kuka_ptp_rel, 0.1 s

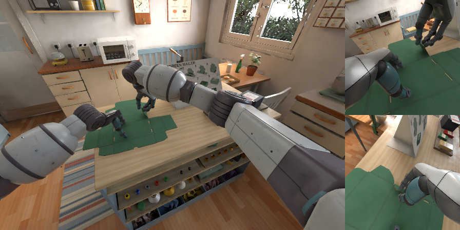R joints 100 20 -70 68 55 -99 133, 917 -78 78, 16 40 -90, 7 -91 -40, 13, tips 22 40 153, 30 75 154, 6 72 153. L joints 81 37 -63 99 39 -63 65, 820 51 25, 5 -32 -95, -100 -2 -5, 82, tips 23 -8 153, 30 -109 155, 7 -111 154. Torso joints 458. Base. Head -19 38. Camera 206 -28 550, 75 -26 -61, -33 -95 0

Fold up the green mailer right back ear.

R: PTP_REL {A1 -0.43, A2 -0.63, A3 -0.14, A4 -0.52, A5 -0.40, A6 0.44, A7 0.24}
R: GRIP(15.4)
R: SET_middle({middle_x -0.2, middle_y 1.4, middle_z 0.2})
L: GRIP(81.5)
